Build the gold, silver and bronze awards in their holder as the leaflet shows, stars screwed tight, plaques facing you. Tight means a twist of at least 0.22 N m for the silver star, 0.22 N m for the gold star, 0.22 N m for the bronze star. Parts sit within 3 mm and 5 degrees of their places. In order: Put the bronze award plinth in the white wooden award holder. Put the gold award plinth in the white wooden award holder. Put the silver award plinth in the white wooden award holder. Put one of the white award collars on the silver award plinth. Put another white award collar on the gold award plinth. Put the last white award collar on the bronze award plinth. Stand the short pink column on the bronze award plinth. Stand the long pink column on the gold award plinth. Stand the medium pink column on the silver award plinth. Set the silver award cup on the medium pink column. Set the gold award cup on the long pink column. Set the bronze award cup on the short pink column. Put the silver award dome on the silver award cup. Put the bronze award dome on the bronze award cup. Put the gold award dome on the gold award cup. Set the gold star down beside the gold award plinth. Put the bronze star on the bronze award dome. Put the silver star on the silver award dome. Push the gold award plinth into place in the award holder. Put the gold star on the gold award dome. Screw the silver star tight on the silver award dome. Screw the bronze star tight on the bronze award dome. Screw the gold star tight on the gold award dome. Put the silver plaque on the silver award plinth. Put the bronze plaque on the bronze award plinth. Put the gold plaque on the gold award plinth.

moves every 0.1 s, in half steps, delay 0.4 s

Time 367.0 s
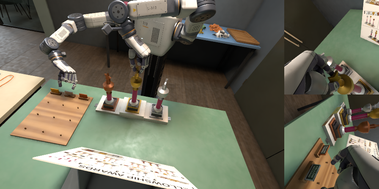C544 R411636396492582443599500486038t515510624i515583626m506544574r490540566l479539559e401587503 L505584375500600500414500551003t516465625i516439626m506457574r490460566l479461560e563523405

L500496500500620503500t508467481i499531481m500500497r500500497l501500498
L501494501500620503500t515468482m500500497r500500497l501500498
L503494500500616503500t518468482i505528483m500500497r500500497l500500498e597562486
L501494499499614501500t519468482i505527484m500500497r500500497l500500498
L499494499499610501500
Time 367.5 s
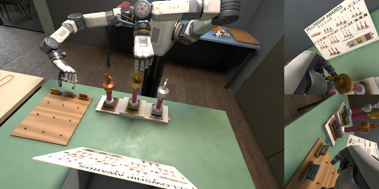C544 R411636396492582443599500486038t515510624i515583626m506544574r490540566l479539559e401587503 L505585375501600501497499600000t507458622i519446624m506457571r490460563l479461557e587524402

L499494499501606501500t520467482m500500497r500499498l500499498
L499494499501606501500t515477490i503519490m500500499e504590466
L500494497501608501500t504494498i501505498m500500501r500500501l500500501e480596461
L501492499501598501500t500501500i500498500
L500476500501552501500t500503500i500496500
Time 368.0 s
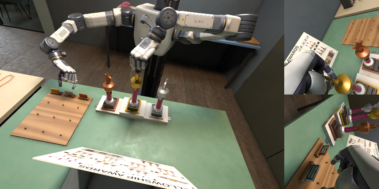C544 R411636396492582443599500485038t515510624i515583626m506544574r490540566l479539559e401587503 L506585375501600500580499560000t505458622i518447623m506456567r490460559l479460554e608539398

L499464501501494501500t501508500i499493500m500500501r500500501
L500472503500440500500t506511501i498490501m500500502r500500503l500501502
L501490501501408499500t508509502i498490502m500500502r500500504l501502503
L500500500501394501500i498497501m500500502e515448522
L500500500501392501500t504501501m500500502r499499503l500500502
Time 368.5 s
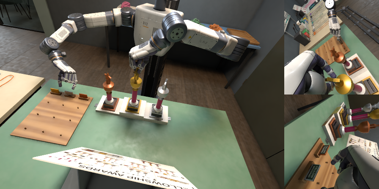C544 R411636395492582444599500485038t515510624i515583626m506544574r490540566l479539559e401587503 L506583375500600500599500487000t505461622i518444624m506456567r491460559l479460554e605555391

L499500501500388500500m500500502r499500502
L499500501500382500500t502500500m500500502r500500502l500500501e445434511
L497500500499376499500m500500502l500500501
L499500499499374499500m500500502l500500501e401432514
L497502500499374499500m500500502e388434521
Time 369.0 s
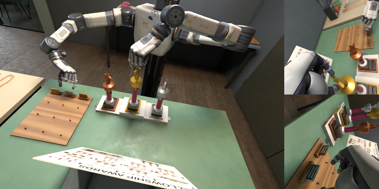C544 R411636396492582443599500486038t515510624i515583626m506544574r490540566l479539559e401587503 L506580375500600501585500553011t513471624i515435625m507457569r490460564l479462557e608545395

L500500500500374500500m500500502l500499501
L499500501501372499500e379448535
L501502501503374497500e378446549
L499500501502374496500e381458552
L499498501500372497500
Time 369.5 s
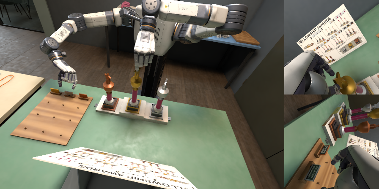C544 R411636396492582443599500485038t515510624i515583626m506544574r490540566l479539559e401587503 L505580375499600500500500600010t515471624i515435625m507457572r490460566l478462559e590530398

L499498501500398500500
L500502500500444500500e463512502
hold
L501500501
hold
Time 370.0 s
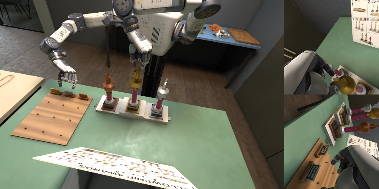C544 R411636396492582443599500485038t515510624i515583626m506544574r490540566l479539559e401587503 L505579375500600500413500549010t515471624i515436625m507457574r490460566l478461559e563521407

L499504499500498500500
L499518499501486499500
L500530500501482499500t500496500i500504500
L500526500500522500500
L501514499500576500500t500496500i500504500e545482498
